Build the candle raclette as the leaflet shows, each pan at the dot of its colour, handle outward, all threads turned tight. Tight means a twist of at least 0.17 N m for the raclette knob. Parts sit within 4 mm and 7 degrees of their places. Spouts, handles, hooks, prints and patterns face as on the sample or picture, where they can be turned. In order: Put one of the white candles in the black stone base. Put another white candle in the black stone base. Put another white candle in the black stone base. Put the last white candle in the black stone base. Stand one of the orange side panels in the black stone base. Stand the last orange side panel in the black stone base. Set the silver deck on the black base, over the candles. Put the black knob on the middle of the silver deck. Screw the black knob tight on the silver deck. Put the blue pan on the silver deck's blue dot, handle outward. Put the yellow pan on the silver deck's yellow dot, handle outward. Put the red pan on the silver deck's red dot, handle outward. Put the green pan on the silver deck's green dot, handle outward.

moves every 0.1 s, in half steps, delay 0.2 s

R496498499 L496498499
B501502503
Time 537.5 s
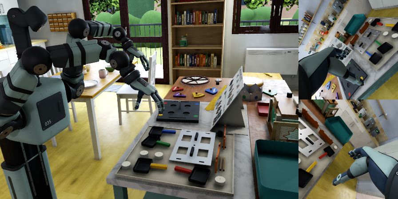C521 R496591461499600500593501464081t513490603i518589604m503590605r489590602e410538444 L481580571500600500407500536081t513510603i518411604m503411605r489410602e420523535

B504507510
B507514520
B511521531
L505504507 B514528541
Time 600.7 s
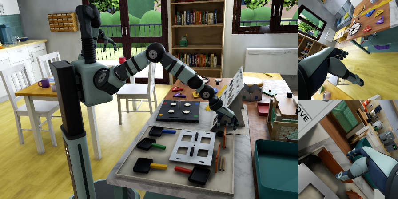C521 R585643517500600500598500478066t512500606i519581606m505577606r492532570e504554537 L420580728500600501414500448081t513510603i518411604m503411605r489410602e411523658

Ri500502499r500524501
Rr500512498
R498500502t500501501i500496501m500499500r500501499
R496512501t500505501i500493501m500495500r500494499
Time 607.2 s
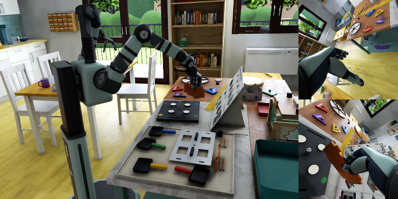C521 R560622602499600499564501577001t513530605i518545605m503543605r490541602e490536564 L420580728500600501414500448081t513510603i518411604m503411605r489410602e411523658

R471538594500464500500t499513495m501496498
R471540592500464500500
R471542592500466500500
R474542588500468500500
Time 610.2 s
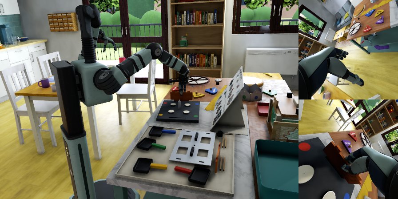C521 R545648652501600501505499600001t513530604i518545605m504543605r490541602e502561589 L420580728500600500414500448081t513510603i518411604m503411605r489410602e411523658

R498508498
R498508498
R498508498
hold
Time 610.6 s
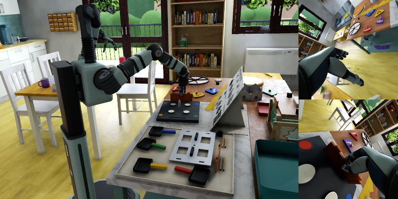C521 R545651652501600501505499600001t513530604i518545605m504543605r490541602e503563590 L420580728500600500414500448081t513510603i518411604m503411605r489410602e411523658

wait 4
Rt500506498i499496499m500498499r500499500
Rt500501500i500499500m500499500r500499500
Rt500499500i500501500m500501500r500501500
hold
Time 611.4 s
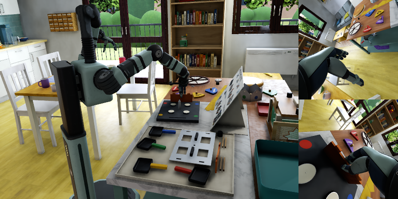C521 R545652652501600501505499600002t513530604i518545605m504543605r490541602e503564590 L420580728500600500414500448081t513510603i518411604m503411605r489410602e411523658

Rt500500499i500501500m500502500r500502500
Rt500499500i500502500r500502500
Rt500495500i500506500m500505500r500506500
Rt499492500i500510500m500511500r500510500
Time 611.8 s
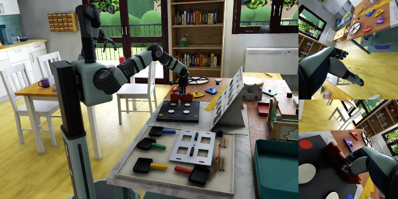C521 R545652652501600501505499600005t514528604i518546606m504545605r490543603e503564590 L420580728500600500414500448081t513510603i518411604m503411605r489410602e411523658

Rt499490500i500512500m500514500r500513500
Rr500509499
Rt500497500i499505500m499506500r500509500
hold
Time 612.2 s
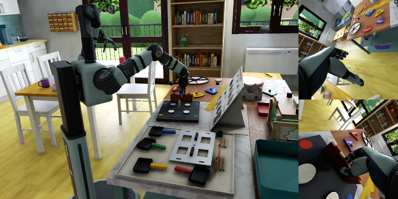C521 R545652652501600501505499600025t513519604i518557605m504557605r490554602e503564590 L420580728500600500414500448081t513510603i518411604m503411605r489410602e411523658

Rr500504500
hold
R498492498
R498478498
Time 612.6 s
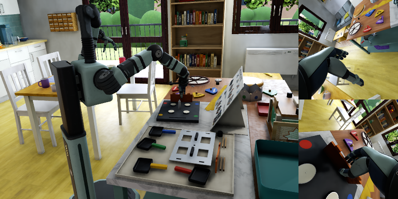C521 R545652652501600501505499600030t513518604i517560605m503560605r490561602e503564590 L420580728500600500414500448081t513510603i518411604m503411605r489410602e411523658

R499460487502504500500
R501444467502510500500
R505446440500516500500
R508466410500524500500
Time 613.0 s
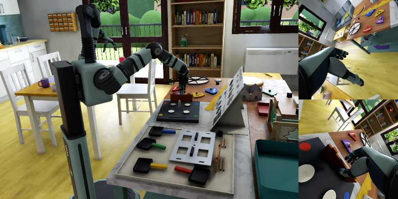C521 R546646650500600501507499600030t513518604i517560605m503560605r490561602e502560589 L420580728500600500414500448081t513510603i518411604m503411605r489410602e411523658

R510482392500530502500
R511488386500532502500
R511492386500532500500
R511492388500532500500
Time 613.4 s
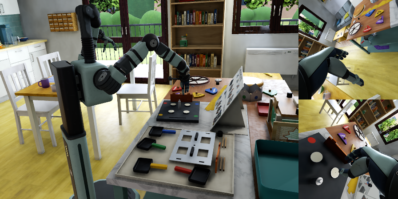C521 R548639633500600501523499597030t513518604i517560605m503560605r490561602e498548579 L420580728500600500414500448081t513510603i518411604m503411605r489410602e411523658

R511492388500532502500
R511494388500532502500
R511494388500532500500
R511496388500532500500
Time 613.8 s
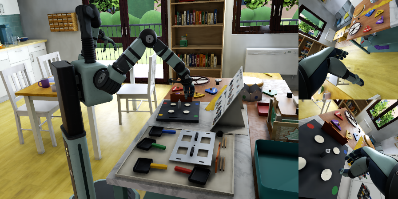C521 R551638606500600501549499587030t513518604i517560605m503560605r490561602e496541567 L420580728500600500414500448081t513510603i518411604m503411605r489410602e411523658

R511496388500532502500
R509496387498532502500
R511496388498532500500
R510498390500532500500
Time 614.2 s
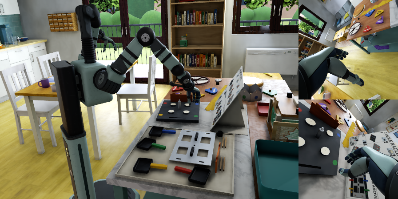C521 R554637584500600501567499575030t513518604i517560605m503560605r490561602e493537555 L420580728500600500414500448081t513510603i518411604m503411605r489410602e411523658

R510498390500532500500
R511498388500532500500
R511498388500532500500
R510500390498532502500
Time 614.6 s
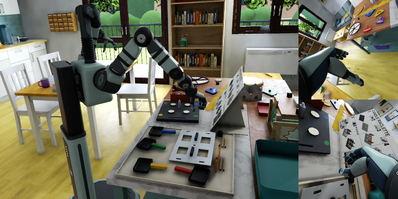C521 R557636557500600501585499553030t513518604i517560605m503560605r490561602e491537544 L420580728500600500414500448081t513510603i518411604m503411605r489410602e411523658

R510500390498532502500
R508502389500532500500e504514472
R508502389500532500500e511518480
R510502390498532500500e510520476
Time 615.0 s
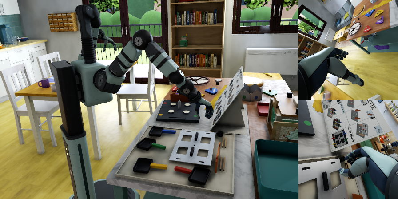C521 R560636532500600501595500531030t513518604i517560605m503560605r490561602e490538535 L420580728500600500414500448081t513510603i518411604m503411605r489410602e411523658

R510502390498532500500
R508504389500532500500
R508504389500532500500
R510506390500532500500
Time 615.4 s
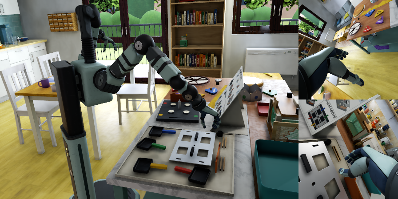C521 R562637510500600500599500510030t513518604i517560605m503560605r490561602e492543529 L420580728500600500414500448081t513510603i518411604m503411605r489410602e411523658

R509510395498532500500
R506516407498528500500
R506518430498522500500
R502518455500514500500
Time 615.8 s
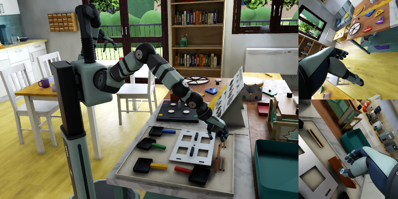C521 R566640484499600500599501483030t513518604i517560605m503560605r490561602e493551520 L420580728500600501414500448081t513510603i518411604m503411605r489410602e411523658

R501512478
R497504493498502500500
hold
hold
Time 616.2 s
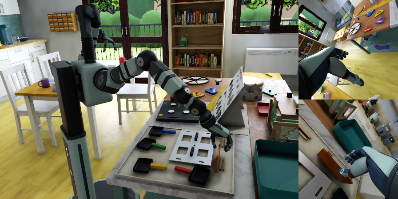C521 R567643475499600501597501475030t513518604i517560605m503560605r490561602e494558515 L420580728500600501414500448081t513510603i518411604m503411605r489410602e411523658

hold
R498498500
hold
hold
hold
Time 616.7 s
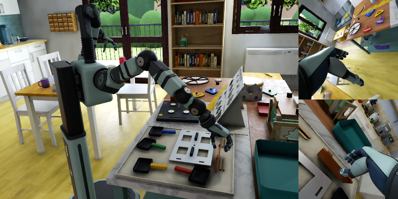C521 R567643475499600500597501474030t513518604i517560605m503560605r490561602e495557515 L420580728500600501414500448081t513510603i518411604m503411605r489410602e411523658

hold
hold
R497496503
R497496505
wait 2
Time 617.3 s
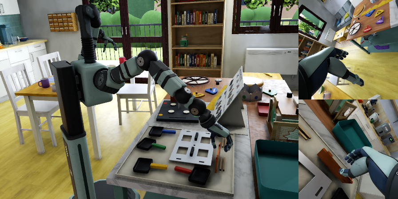C521 R567643475499600500597501474030t513518604i517560605m503560605r490561602e495557515 L420580728500600501414500448081t513510603i518411604m503411605r489410602e411523658

hold
R495512503500500498500t500504500i500496500m500497500r500497500
R493528505t500505500i500495500m500495500r500495500
R493534503t500505500i500494500
R496530501t500505500i500494500m500495500r500495500
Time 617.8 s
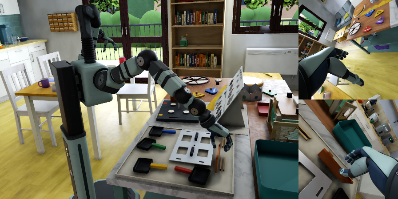C521 R567643475499600500597501474030t513518604i517560605m503560605r490561602e495557515 L420580728500600501414500448081t513510603i518411604m503411605r489410602e411523658

R498522502t500504500i500494500m500495500r500495500
R498516502t500504500i500494500m500495500r500495500
Rt500504500i500494500m500495500r500495500
Rt500504500i500494500m500495500r500495500
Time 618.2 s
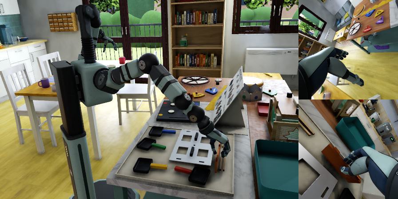C521 R566651476500600500597500474016t513525604i517552606m503554605r490554602e496561514 L420580728500600501414500448081t513510603i518411604m503411605r489410602e411523658

Rt500504500i500494500m500495500r500495500
Rt500505500i500495499m500495500r500495500
Rt499500500i500498499m500495500r500495500
Rt500504499i500496499m500500499r500494500
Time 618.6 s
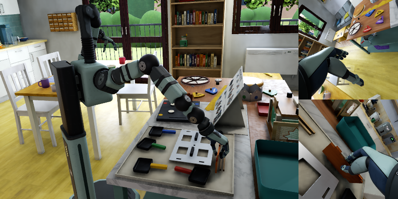C521 R566652476500600500597500474006t513529605i517546606m503547605r490548602e496562513 L420580728500600501414500448081t513510603i518411604m503411605r489410602e411523658

Rt501509497i500493498m500500499r500494500
Rt501514495i499491497m500499499
Rt501514495i499491496m500498499r501497499
Rt501515495i499490496m500497499r501496498
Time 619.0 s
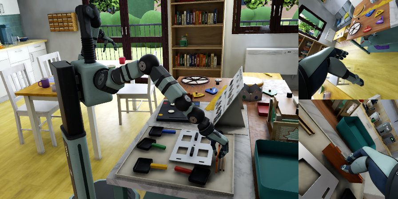C521 R566652476500600500597500474003t513529605i518544606m503545605r489542603e496562513 L420580728500600501414500448081t513510603i518411604m503411605r489410602e411523658

Rt501514495
R498488502m500498499
R495476503
R495462511500496500500
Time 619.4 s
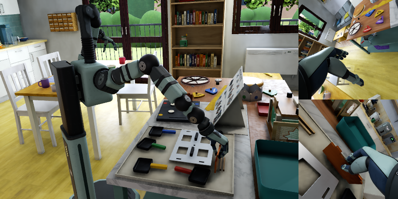C521 R566652476500600500597500474001t513530605i518544606m503543604r489541603e496562513 L420580728500600501414500448081t513510603i518411604m503411605r489410602e411523658

R490456526500488500500
R481458555500476500500
R475462585500464498500
R472468598500456500500e498458545
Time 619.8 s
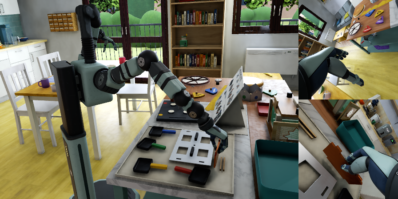C521 R565646479500600500598500478001t514530605i518544606m503543604r489541603e495557516 L420580728500600501414500448081t513510603i518411604m503411605r489410602e411523658

R469474600500454500500e502464548
R469480602500454500500e495468540
R469482602500454500500
R469484602500454500500
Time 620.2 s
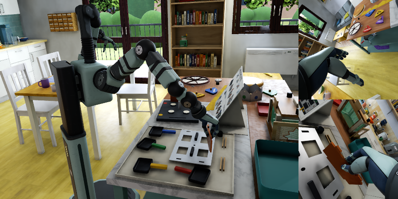C521 R559640498500600500600500509001t514530605i518544606m503543604r489541603e493547525 L420580728500600501414500448081t513510603i518411604m503411605r489410602e411523658

R469488602500454500500
R469492604502454502500
R469496604502454502500
R469500602500454500500
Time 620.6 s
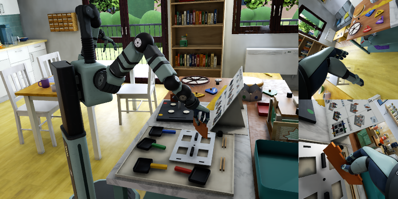C521 R553637521500600500591500542001t514530605i518544606m503543604r489541603e491541533 L420580728500600501414500448081t513510603i518411604m503411605r489410602e411523658

R469504602500454500500
R469504602500454500500
R469506602500454500500
R469510602502454500500
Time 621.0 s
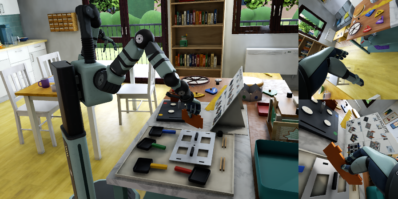C521 R546637543500600500570501571001t514530605i518544606m503543604r489541603e492538541 L420580728500600501414500448081t513510603i518411604m503411605r489410602e411523658

R469512602502454500500t499514495m501499500
R469512600500454500500
R472514598500456500500e514510540
R474516590500460500500e515514534
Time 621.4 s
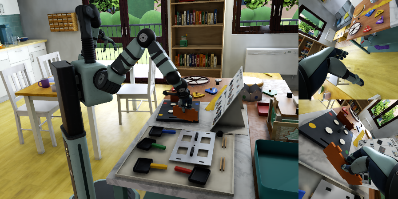C521 R541639563499600500545500589001t514530605i518544606m503543604r489541603e495539551 L420580728500600501414500448081t513510603i518411604m503411605r489410602e411523658

R477518575500466500500
R483518549502478500500
R490516526502488500500
R496508509
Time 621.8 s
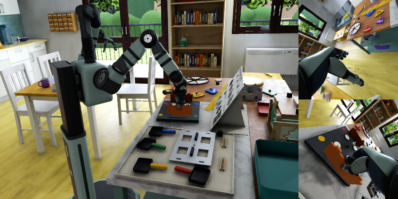C521 R534644585499600499512501599002t513530605i518544606m504544605r489541603e497541560 L420580728500600501414500448081t513510603i518411604m503411605r489410602e411523658

R498502502
hold
hold
hold
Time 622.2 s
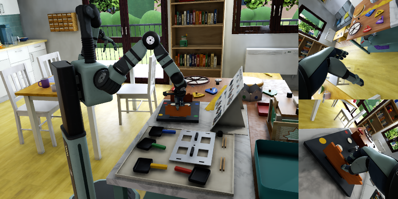C521 R533647589499600500506500600002t513530605i518544606m504544605r489541603e499543562 L420580728500600501414500448081t513510603i518411604m503411605r489410602e411523658

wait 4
Rr501496498
hold
R498498498
hold
R498498498
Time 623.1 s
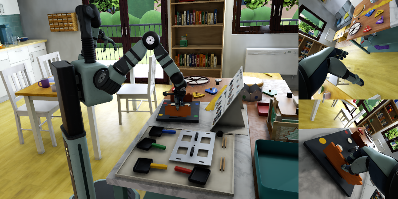C521 R533647589499600500506500600002t513530605i518544606m504544605r489541602e499543562 L420580728500600500414500448081t513510603i518411604m503411605r489410602e411523658

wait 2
R496502501502498498500
R493506503504496499500
R494508501
R496510499
